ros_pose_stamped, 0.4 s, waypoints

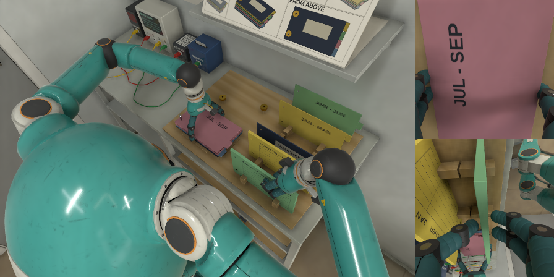R 272 -304 131, 13 48 -87, -96 26 0, 15, tips 0 -16 146, 12 16 147, -12 16 147. L 418 7 39, 2 -5 -100, -96 29 -3, 126, tips 0 72 146, 12 -73 147, -12 -71 146. Base. Camera -37 -397 786, 44 40 -81, 49 -86 -16
right_pose: {position: {x: 0.2720, y: -0.3035, z: 0.1310}, orientation: {x: -0.586, y: 0.767, z: 0.158, w: 0.205}}
right_gripper: {position: 0.0151}
right_thumb: {thumb_x: 0.0000, thumb_y: -0.0165, thumb_z: 0.1456}
right_index: {index_x: 0.0115, index_y: 0.0156, index_z: 0.1471}
right_middle: {middle_x: -0.0115, middle_y: 0.0158, middle_z: 0.1468}
left_pose: {position: {x: 0.4183, y: 0.0068, z: 0.0394}, orientation: {x: 0.596, y: -0.803, z: 0.026, w: 0.006}}
left_gripper: {position: 0.1261}
left_thumb: {thumb_x: 0.0000, thumb_y: 0.0720, thumb_z: 0.1460}
left_index: {index_x: 0.0115, index_y: -0.0728, index_z: 0.1465}
left_middle: {middle_x: -0.0115, middle_y: -0.0714, middle_z: 0.1464}
base: {forward: 0.0000, left: 0.0000, turn_left: 0.000}

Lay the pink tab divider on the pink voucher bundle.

right_pose: {position: {x: 0.2711, y: -0.3033, z: 0.1300}, orientation: {x: -0.587, y: 0.767, z: 0.155, w: 0.208}}
right_gripper: {position: 0.0027}
right_thumb: {thumb_x: 0.0000, thumb_y: -0.0097, thumb_z: 0.1457}
right_index: {index_x: 0.0115, index_y: 0.0096, index_z: 0.1471}
right_middle: {middle_x: -0.0115, middle_y: 0.0090, middle_z: 0.1469}
left_pose: {position: {x: 0.4183, y: 0.0068, z: 0.0354}, orientation: {x: 0.596, y: -0.802, z: 0.026, w: 0.006}}
left_thumb: {thumb_x: 0.0000, thumb_y: 0.0731, thumb_z: 0.1460}
left_index: {index_x: 0.0115, index_y: -0.0739, index_z: 0.1465}
left_middle: {middle_x: -0.0115, middle_y: -0.0724, middle_z: 0.1464}
